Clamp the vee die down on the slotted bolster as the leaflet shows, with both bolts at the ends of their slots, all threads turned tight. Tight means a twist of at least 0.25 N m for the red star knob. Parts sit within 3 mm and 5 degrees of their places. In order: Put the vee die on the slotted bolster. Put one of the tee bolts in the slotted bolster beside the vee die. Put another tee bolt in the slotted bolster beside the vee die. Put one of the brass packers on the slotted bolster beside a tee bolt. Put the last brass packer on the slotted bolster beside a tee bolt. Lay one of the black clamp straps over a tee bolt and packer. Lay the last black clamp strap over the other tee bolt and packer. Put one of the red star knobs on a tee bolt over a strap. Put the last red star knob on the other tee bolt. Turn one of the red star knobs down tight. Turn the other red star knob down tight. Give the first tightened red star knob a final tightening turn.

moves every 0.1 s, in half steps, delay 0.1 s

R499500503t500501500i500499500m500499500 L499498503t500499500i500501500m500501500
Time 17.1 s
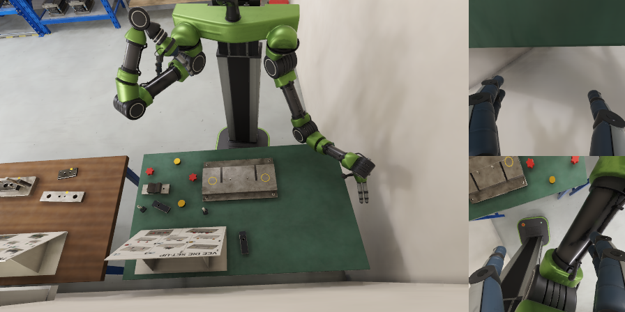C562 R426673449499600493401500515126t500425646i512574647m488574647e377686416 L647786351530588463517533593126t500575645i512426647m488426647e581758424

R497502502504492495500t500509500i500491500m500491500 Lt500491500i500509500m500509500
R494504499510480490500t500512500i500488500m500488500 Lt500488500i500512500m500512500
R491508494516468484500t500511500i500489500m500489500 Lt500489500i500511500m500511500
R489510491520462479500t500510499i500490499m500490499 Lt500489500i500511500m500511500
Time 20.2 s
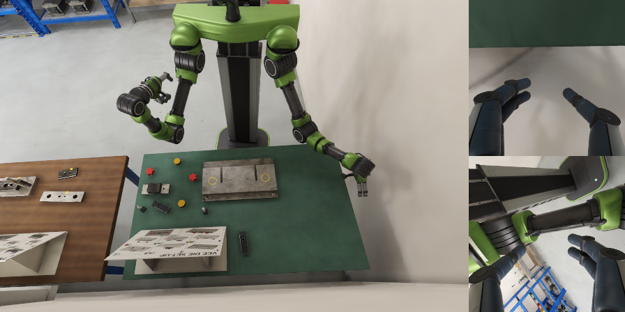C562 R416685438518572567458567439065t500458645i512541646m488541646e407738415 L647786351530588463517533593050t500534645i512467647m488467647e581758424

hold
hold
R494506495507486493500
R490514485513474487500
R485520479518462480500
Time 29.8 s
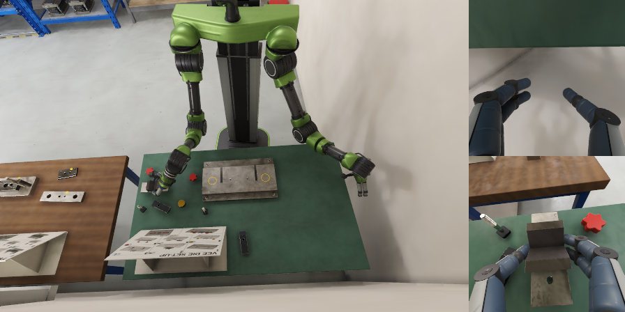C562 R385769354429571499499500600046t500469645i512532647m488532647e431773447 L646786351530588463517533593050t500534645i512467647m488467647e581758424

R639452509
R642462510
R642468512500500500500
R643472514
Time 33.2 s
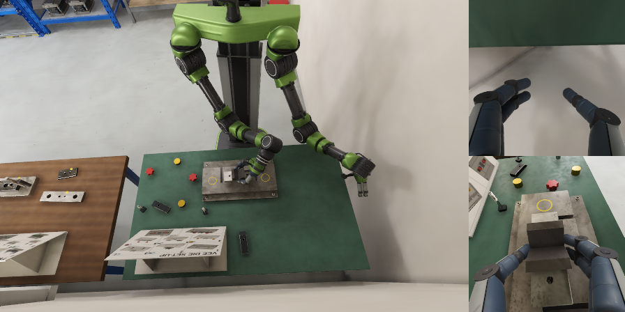C562 R492761364429571497495500600046t500469645i512532647m488532647e478758442 L647786351530588463517533593050t500534645i512467647m488467647e581758424

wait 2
R501492502500502500500
R502496499503504501500
R502500499
R500502500
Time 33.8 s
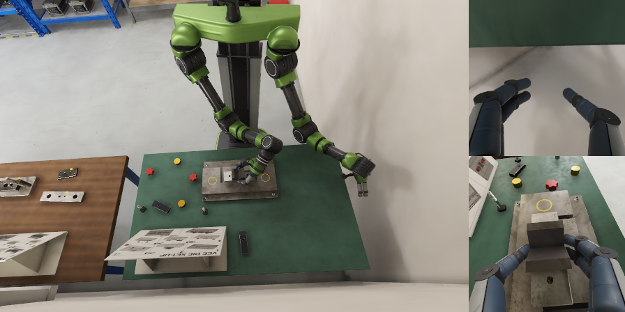C562 R492762364429571498496499600046t500469645i512532647m488532647e478757442 L647786351530588463517533593050t500534645i512467647m488467647e581758424

R501504502
R499504503
R501504504
R501504504
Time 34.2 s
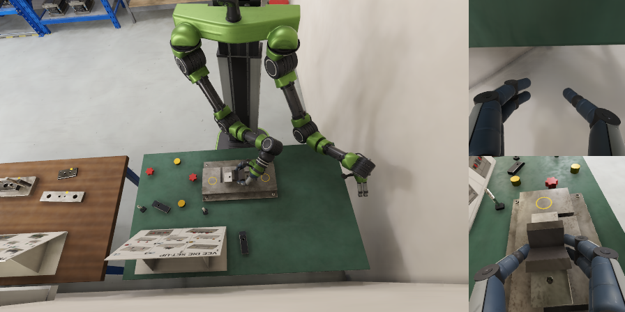C562 R492764363429571499497498600046t500469645i512532647m488532647e478757442 L647786351530588463517533593050t500534645i512467647m488467647e581758424

R501506504
R502506503
R501506504
R501504504
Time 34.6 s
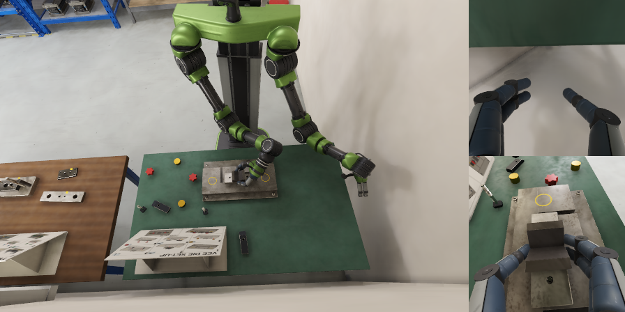C562 R492767363429571499497498600046t500469645i512532647m488532647e478758442 L647786351530588463517533593050t500534645i512467647m488467647e581758424

R501504504
R499504503
R499502503
hold
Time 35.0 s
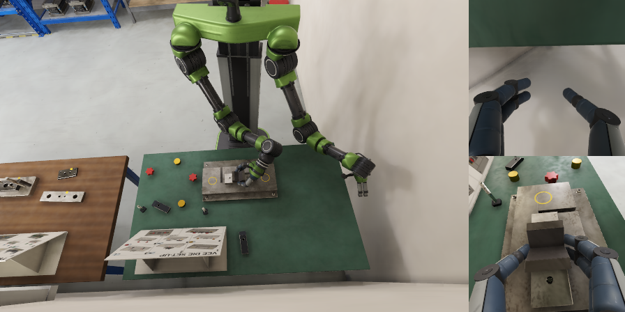C562 R492768363429571499497499600046t500469645i512532647m488532647e477758443 L647786351530588463517533593050t500534645i512467647m488467647e581758424

hold
hold
R501492502
hold
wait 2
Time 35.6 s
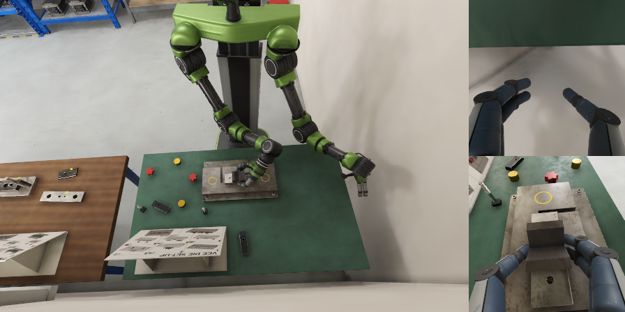C562 R492768363429571499497498600046t500469645i512532647m488532647e478758442 L647786351530588463517533593050t500534645i512467647m488467647e581758424

R498504504t500514496i500488497m500488497 L519504521491502501500
R498508504t500502500i500498500m500498500 L541512539483504504500
Rt500499500i500501500m500501500 L565524570472506509500
Rt500498500i500502500m500502500 L572534591467506513500
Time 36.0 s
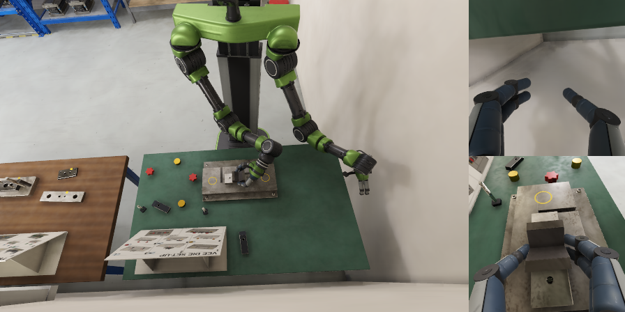C562 R492768363429571499497499600048t500468645i512533647m488533647e477758443 L651787355529586458518538591050t500534645i512467647m488467647e582759427

Rt500497500i500504500m500504500 L566544610462502516500
R499498503t500494500i500507500m500507500 L551552620464500518500
R508476504t500493501i500505500m500507500 L531564624465498516500
R514450503t500496501m500507500 L516574622467494515500
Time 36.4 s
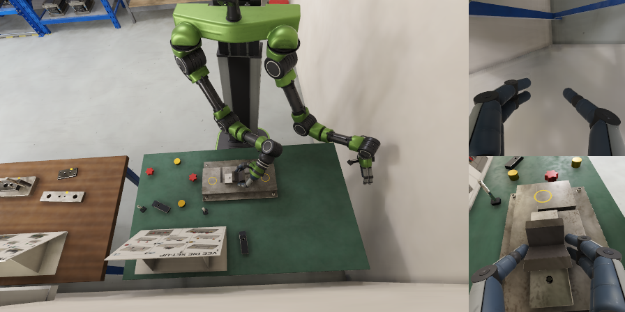C562 R493769363429571499497498600057t500463645i512537647m488537647e477758443 L661795371520578441515557581050t500534645i512467647m488467647e584766441

R495420493499502503500m500502499 L502588617470492516500
R465406480500502507500 L495596610471490515500
R423412468501504512500m500498500 L491606601473488514500
R392432460501506516500m500499500 L487612591474484515500
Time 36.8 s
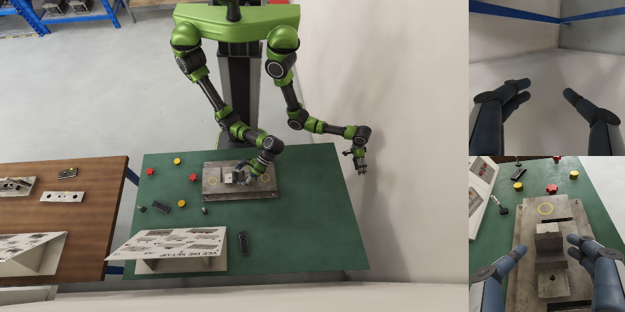C562 R491757362428569499498498600062t500460646i512539647m488540646e480755440 L662809389517569429506571570050t500534645i512467647m488467647e579774457

R372456454501506516500 L479618580476482519500
R364476453501506519500 L468620570477480523500
R359488453501506519500 L446616556479476526500
R356496453499506520500 L424610545480474531500
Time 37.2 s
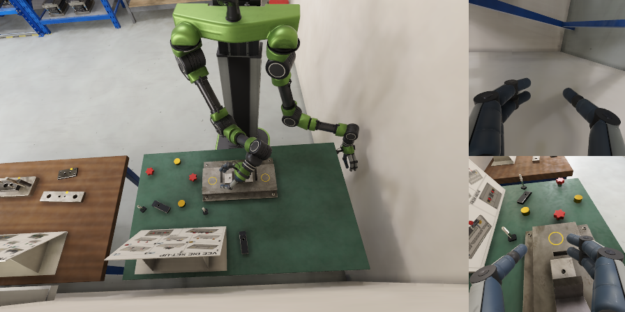C562 R471750354422562502501497600062t500460646i512539647m488539646e474754435 L658828402517561422492580560050t500534645i512467647m488467647e571779466

R357502454499506520500 L403600532482474534500
R356506456499506520500 L391590521483474536500
R356508456499506520500 L383582512487474538500
R356508456501506519500 L377574504490474538500
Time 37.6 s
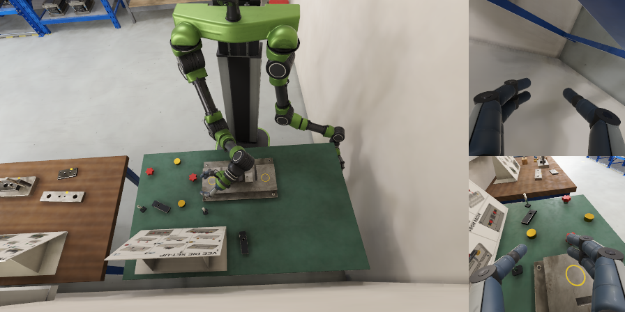C562 R448750346416553505505498600062t500460646i512539647m488539646e464757432 L643845406518556419468581549050t500534645i512467647m488467647e561782471

R357510457501506519500 L373568495492474537500
R357510457501506519500 L370562487493474539500
R356510460499506520500 L369558478494474538500
R356510460499504520500 L355558468495476542500
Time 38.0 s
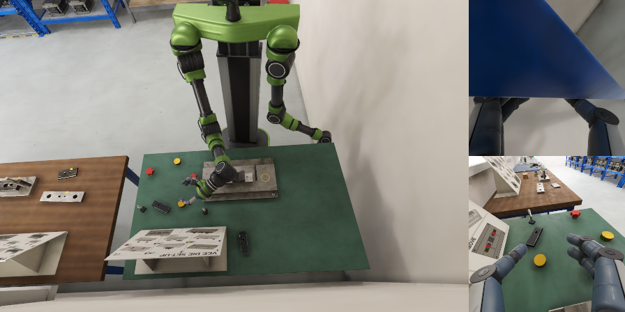C562 R426751339411544509509498600062t500460646i512539647m488539646e455758429 L628854407520555419448576538044t500528645i512467647m488467647e550783475

R508500504501500497500 L497496499500498500500t500509502i500503500m500503500 B500500500
Lt500511502
Lt500512502i500502500m500502500
Lt500510501
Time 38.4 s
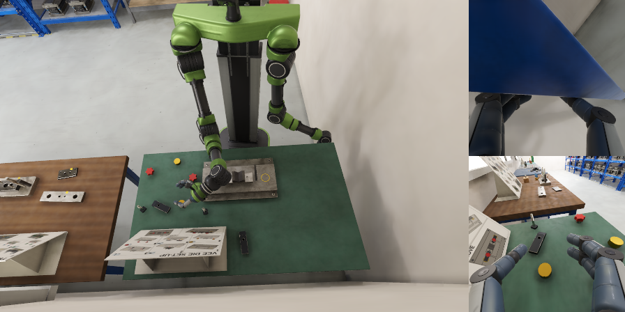C562 R423752337410543509509498600062t500460646i512539647m488539646e452757428 L628855407519555419448576540042t500528645i512469647m488469647e550783476

Lt500509501
R501500502 L493502500t500509501
L496502501
L497502502
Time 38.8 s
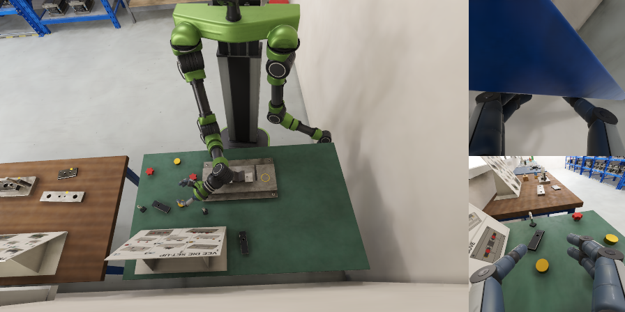C562 R425752338411544509509498600062t500460646i512539647m488539646e453757428 L628854407520555419447576539045t500531646i512469647m488469647e550783476

L499500503t500508500
hold
L501498502t500505500
L502496503
R493498500t500505499i500495499m500495500 L505494507t500506500i500496500m500496500
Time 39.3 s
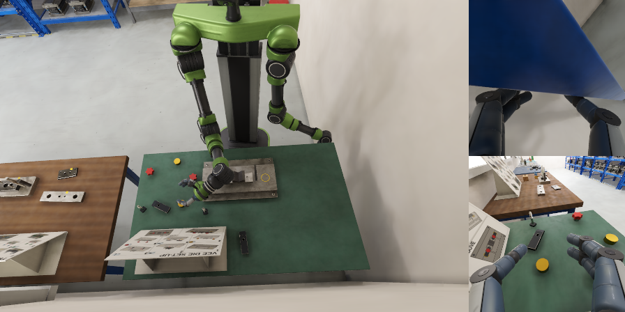C562 R425752338411544509509498600062t500460646i512539647m488539646e454757428 L628855407520555419447575538049t500536646i512469647m488469647e550783476

R469500494499500503500t500512499i500488499m500488500 L510488522
R442502486500502507500t500512500i500488500m500488500 L519474543
R408504475499502513500t500512500i500488500m500488500 L534454564501504497500t500499500
R385504470499504516500t500502500i500498500m500498500 L544434574502512492500t500496500
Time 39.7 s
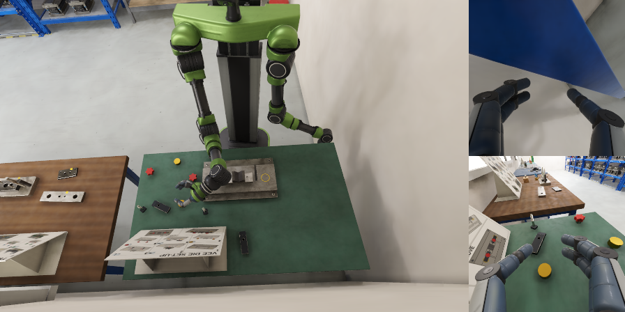C562 R420752336410542510510498599041t500471645i512529647m488529647e452757428 L630852411520555419446575538058t500541646i512466647m488466647e550783476

R368506466500504517500t500510497i500492498m500492498 L548418564506522484500t500495500
R364506467500504517500t500501500i500499500m500499500 L548410545508532480500
R360508469500502517500t500510497i500492498m500492498 L544410521510538476500
R364510472500502517500t500500502i500498501m500498501 L538414506512542475500
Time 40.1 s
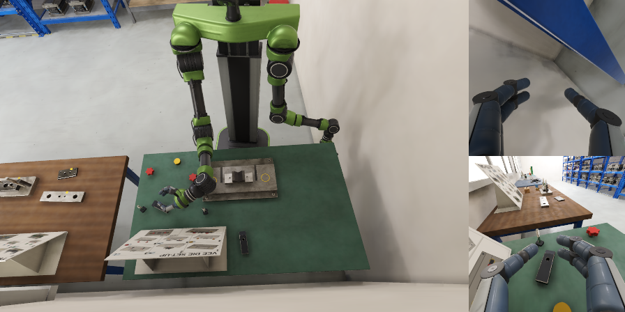C562 R399753331406533512513499599029t500477644i512523646m488524646e445756425 L638840420515556419458578546054t500536646i512466647m488466647e552783476

R375516476500502514500t500505499i500496499m500496499 L533418495512542475500
R392524484501500512500t500511497i500491498m500491498 L529420490512542475500
R421532491500500507500t500498501i500501501m500501501 L528422484512542475500
R448534499 L527422479512542475500
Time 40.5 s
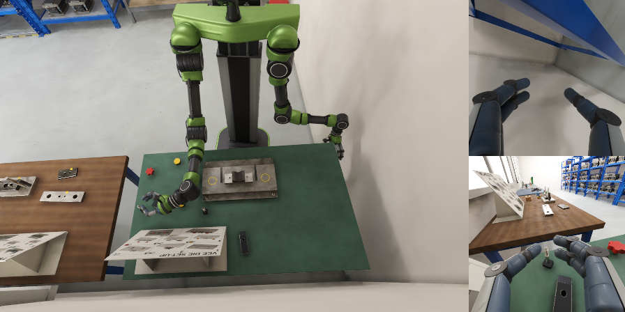C562 R380756327404525514514500599014t500486643i512516645m488517645e436754422 L643827420504561420481579559054t500536646i512466647m488466647e559782474

R474526501 L525424476510542476500
Rt500496501 L524422474510540476500
L521422471510542476500
L521422466512542475500
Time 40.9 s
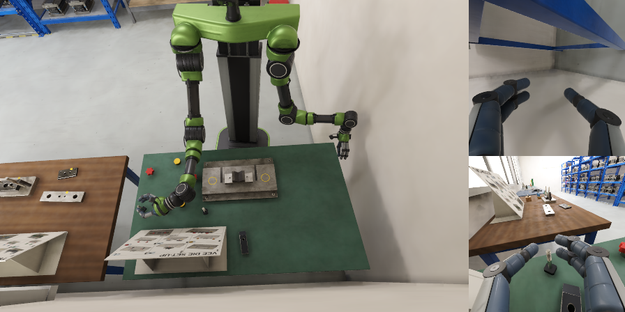C562 R375760326404524514514500599026t500478645i512521647m488521647e434754422 L647815416495566425507575565054t500536646i512466647m488466647e567780471

L519424460512542475500
L515424451512542475500
L510424440513542477500
L505426426513542477500
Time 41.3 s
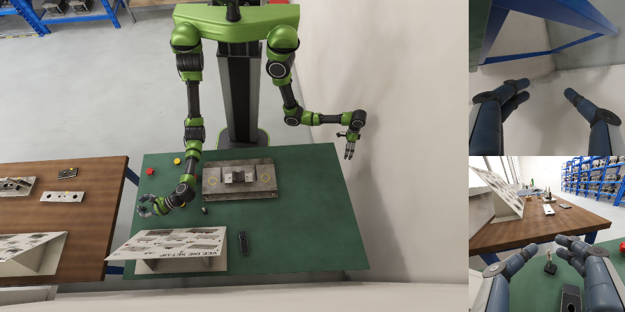C562 R375760326404524513514500599026t500478645i512521647m488521647e433754422 L650803409487572432532568566054t500536646i512466647m488466647e574778467

L499428413516540477500
L495428404516540477500
L489428396516540477500
L486428391516542477500
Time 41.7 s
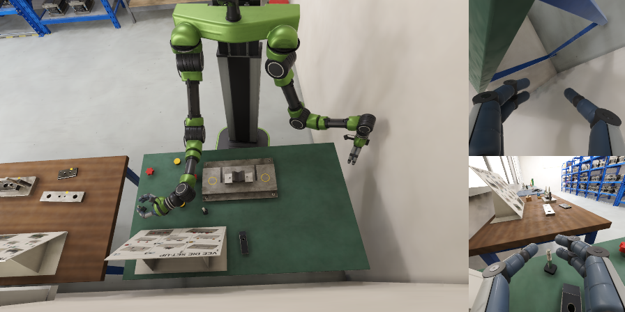C562 R375760326404524513514500599026t500478645i512521647m488521647e433754422 L650792395482580442555557561054t500536646i512466647m488466647e581773458

L484428388517542479500
L480428385517542479500
L474426384517540479500
L470424385517540479500
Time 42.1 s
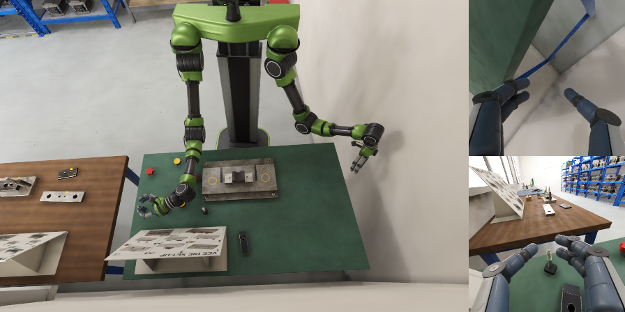C562 R375760326404524513514500599026t500478645i512521647m488521647e433754422 L648781377480587455575543550054t500536646i512466647m488466647e587766444

L464422384520540479500
L460422385520542479500
L455422385520542479500
L454422386520540479500
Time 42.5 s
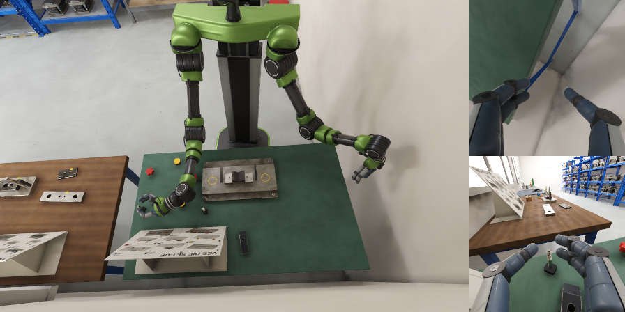C562 R375760326404524513514500599026t500478645i512521647m488521647e433755422 L642769358481593470589529536054t500536646i512466647m488466647e589756428

L452420387520540479500
L450420391520540479500
L448420392520540479500
L446420396519540478500
